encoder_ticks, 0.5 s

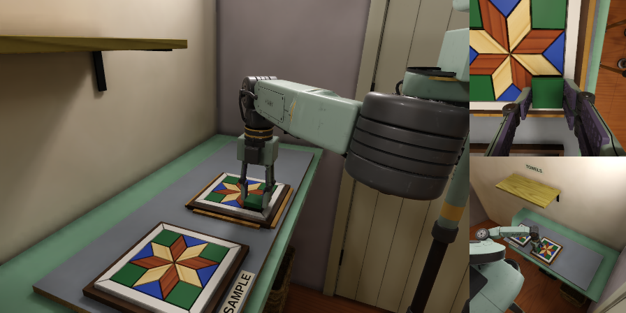R joints -80 98 85 134 80 88 35, 562 73 818, 0 0 -100, -100 -1 0, 44. Torso joints 597. Base. Camera 371 670 1164, 36 -86 -37, -92 -39 2
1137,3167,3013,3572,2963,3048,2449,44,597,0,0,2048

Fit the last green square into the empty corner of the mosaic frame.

1139,3153,3027,3575,2983,3047,2446,36,597,0,0,2048
